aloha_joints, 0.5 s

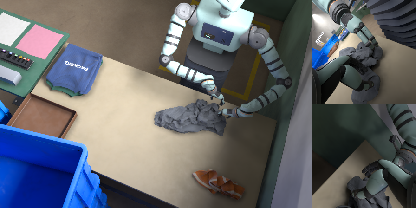R joints 58 13 -78 93 66 -59 24, 312 151 872, 0 0 -100, 10 99 0, 52, tips 12 7 104, 17 72 105, 3 72 105. L joints 28 59 -44 98 112 -68 -44, 391 235 857, 0 0 -100, -6 100 0, 28, tips 13 -19 105, 18 -60 105, 3 -60 105. Torso joints 325. Base. Camera 1418 100 2671, -45 -15 -88, -39 92 5
[0.491, 1.032, -0.763, 1.717, 1.958, -1.182, -0.765, 0.35, 0.013, -0.019, 0.105, 0.018, -0.060, 0.105, 0.003, -0.060, 0.105, 1.019, 0.219, -1.359, 1.630, 1.151, -1.036, 0.423, 0.64, 0.012, 0.007, 0.104, 0.017, 0.072, 0.105, 0.003, 0.072, 0.105, 0.325, 0.000, 0.000, 0.000]

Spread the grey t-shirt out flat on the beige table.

[0.484, 1.011, -0.769, 1.691, 1.951, -1.180, -0.792, 0.35, 0.013, -0.019, 0.105, 0.018, -0.060, 0.106, 0.003, -0.059, 0.105, 1.003, 0.207, -1.372, 1.592, 1.144, -1.003, 0.381, 0.65, 0.012, 0.007, 0.104, 0.017, 0.072, 0.105, 0.003, 0.072, 0.105, 0.325, 0.000, 0.000, 0.000]
